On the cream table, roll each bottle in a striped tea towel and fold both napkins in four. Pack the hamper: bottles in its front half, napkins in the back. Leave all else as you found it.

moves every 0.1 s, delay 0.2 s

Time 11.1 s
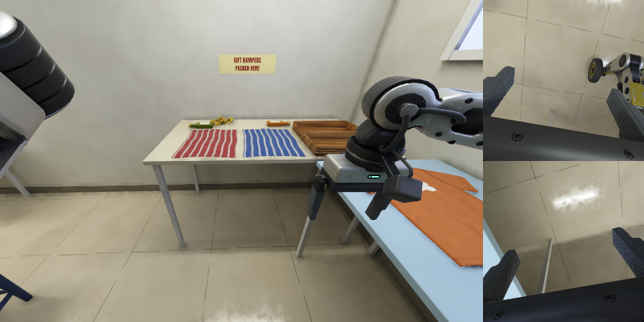C532 R551568305500600500400500500110e615525276 L371557276500600500600500500110e440503299 E500531

B524500500
B509500500
hold
hold
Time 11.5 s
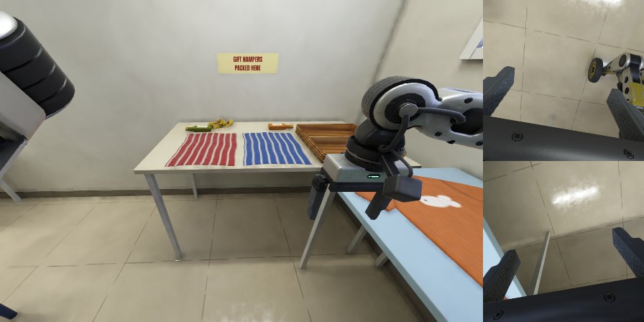C532 R551568305500600500400500500110e615525273 L371557276500600500600500500110e440503295 E500531

hold
hold
hold
hold
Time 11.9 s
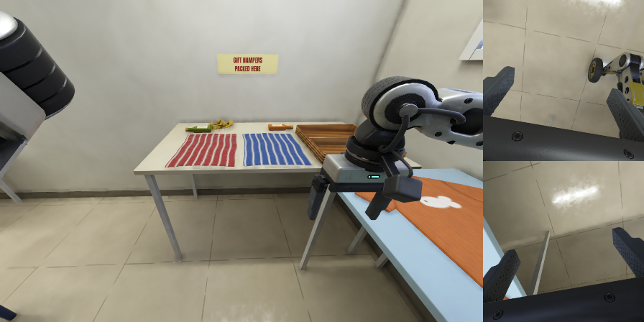C532 R551568305500600500400500500110e615525274 L371557276500600500600500500110e440503296 E500531

R500496500e500496500 L500496500e500496500
R500490500e500490500 L500490500e500490500
R500484500e500483500 L500484500e500484500
R500479500e500480500 L500479500e500480500
R500474500e499478501 L500474500e500477499
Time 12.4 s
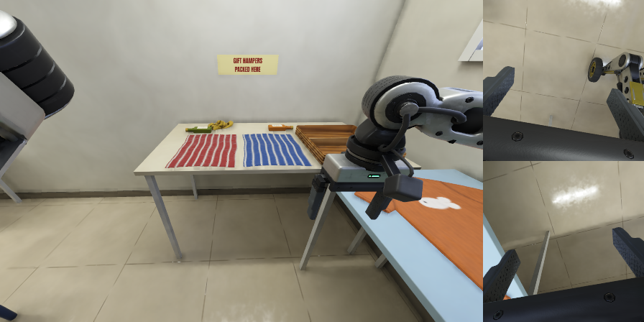C532 R551568305500600500400500500110e615524274 L371557276500600500600500500110e440502296 E500531

R500475500e499478500 L500474500e500477499
R500478500e500479500 L500478500e500479500
R500480500e500479500 L500480500e500480500
R500481500e500480500 L500481500e500480500
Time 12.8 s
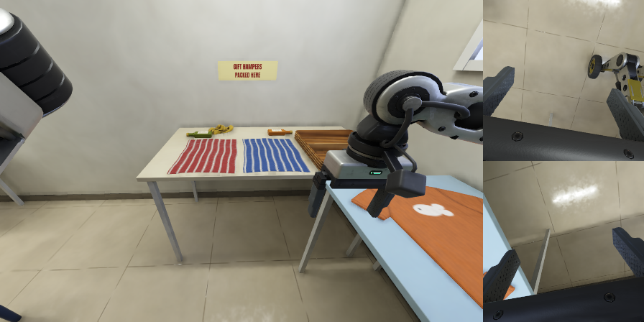C532 R551566305500600500400500500110e615523274 L371555276500600500600500500110e441501295 E500531

R500481500e500480500 L500480500e500480500
R500480500e500480500 L500480500e500480500
R500480500e500481500 L500481500e500481500
R500481500e500482500 L500482500e500482500
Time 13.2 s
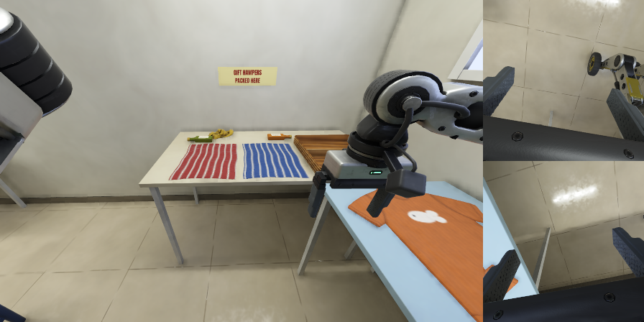C532 R551567305500600500400500500110e615523274 L371555276500600500600500500110e441501295 E500531

R500483500e500482500 L500483500e500482500
R500483500e500482500 L500482500e500482500
R500483500e500482500 L500482500e500482501
R500484500e500481500 L500484500e500482501
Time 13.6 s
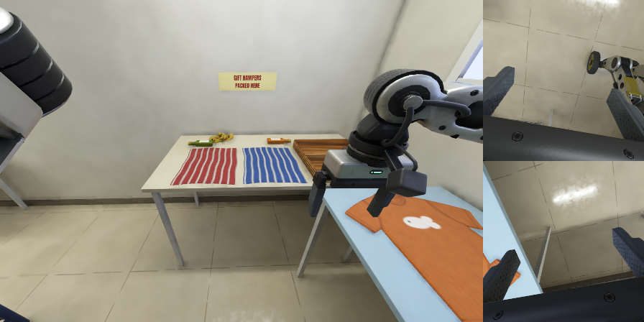C532 R551566305500600500400500500110e615523274 L371555276500600500600500500110e441502295 E500531

R500488500e501483500 L500488500e500483501
R500493500 L500494500
hold
hold
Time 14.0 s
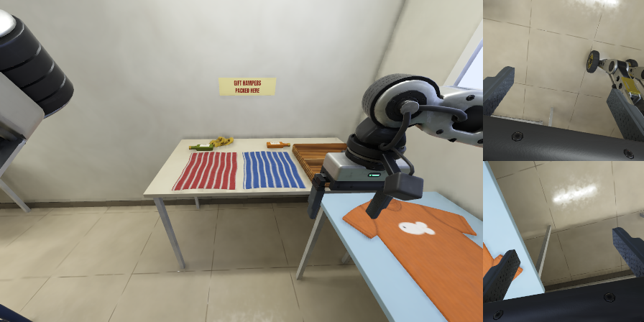C532 R551568305500600500400500500110e615525274 L371557276500600500600500500110e440503296 E500531

hold
hold
hold
R500500500 B503500500
B511500500
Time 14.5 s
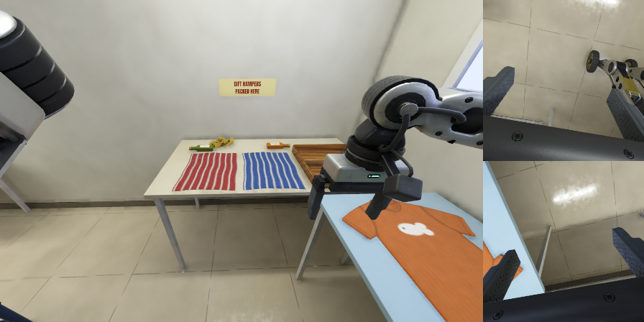C532 R551568305500600500400500500110e615525274 L371557276500600500600500500110e440503296 E500531

B522500501
B533500501
B542500502
B550500502
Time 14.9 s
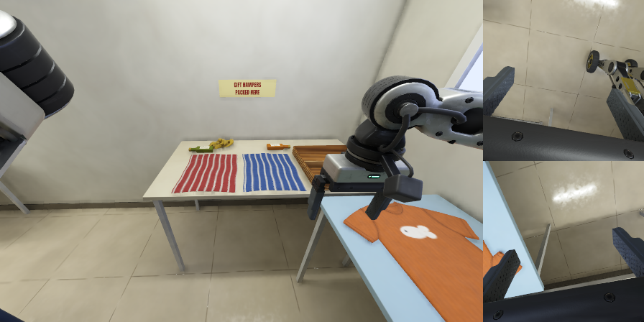C532 R551568305500600501400500500110e615525276 L371557276500600500600500500110e440503298 E500531

B556500502
B561500502
B564500502
B566500502
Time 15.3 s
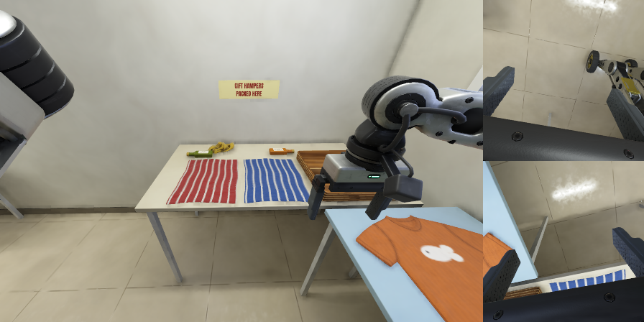C532 R551568305500600500400500500110e615525277 L371557276500600500600500500110e440503299 E500531

B566500503
B564501503
B560501502
B554500501
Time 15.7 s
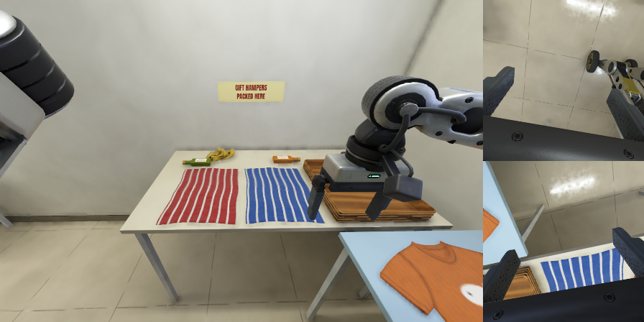C532 R551568305500600500400500500110e615525277 L371557276500600500600500500110e440503299 E500531

B548500502
B540500502
B531500501
B521500500
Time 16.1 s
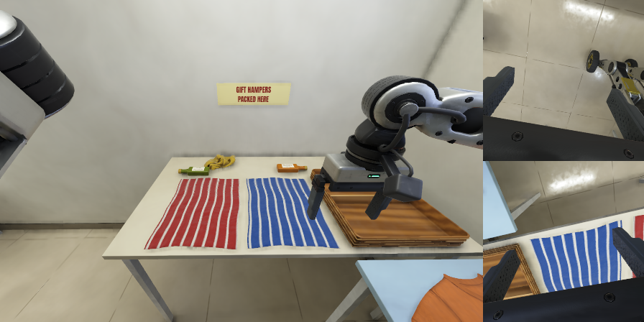C532 R551568305500600500400500500110e615525275 L371557276500600500600500500110e440503297 E500531

B510500500
hold
hold
hold
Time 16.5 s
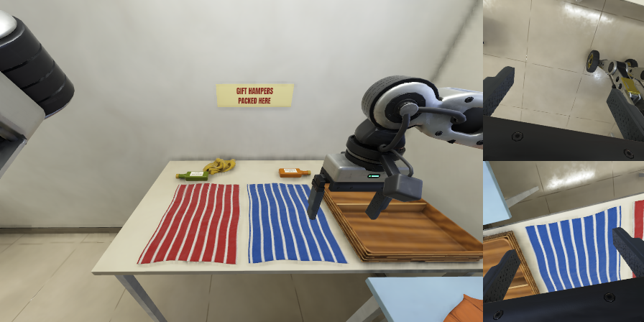C532 R551568305500600500400500500110e615525273 L371557276500600500600500500110e440503295 E500531

hold
hold
hold
hold
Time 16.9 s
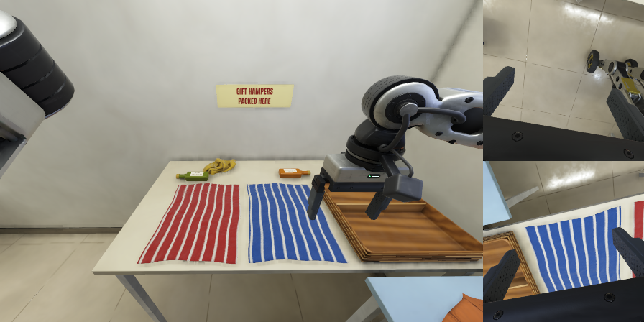C532 R551568305500600500400500500110e615525274 L371557276500600500600500500110e440503296 E500531

E501510
E501530
E500551
E500557
E500543
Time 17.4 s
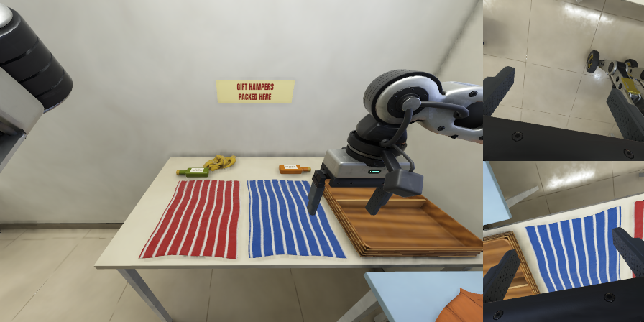C536 R551567305500600500400500500110e615523274 L371555277500600500600500500110e441502296 E500535

hold
hold
hold
hold
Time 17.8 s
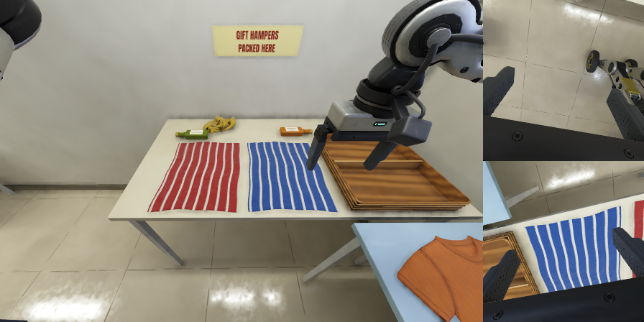C546 R551563306500600500400500500110e615519275 L371551278500600500600500500110e441498298 E500546

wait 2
E500501
E500516
E500543
E500570
E500582
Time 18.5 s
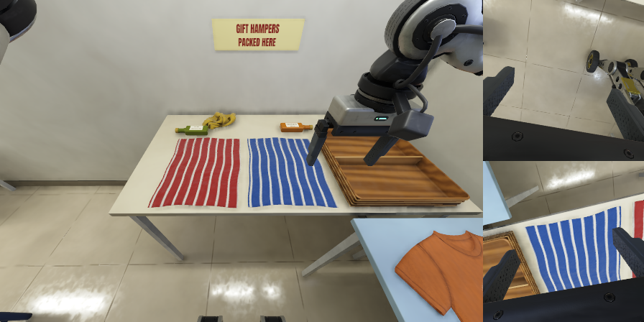C548 R551562307500600500400500500110e615519275 L371551278500600500600500500110e441497298 E500548

E500572
hold
hold
hold
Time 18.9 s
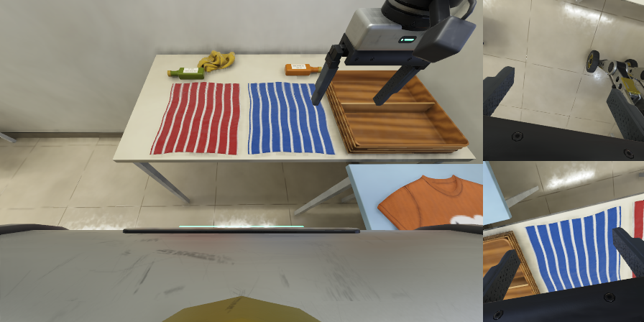C566 R551556311500600500400500500110e615513280 L371545283500600500600500500110e441491302 E500566

hold
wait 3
E496496
E477477
E449450
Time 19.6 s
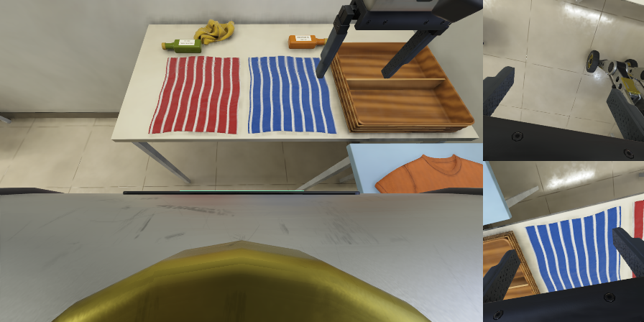C569 R551555312500600500400500500110e615512281 L371544283500600500600500500110e441490303 E500569

E428429
E427428
E448448
hold
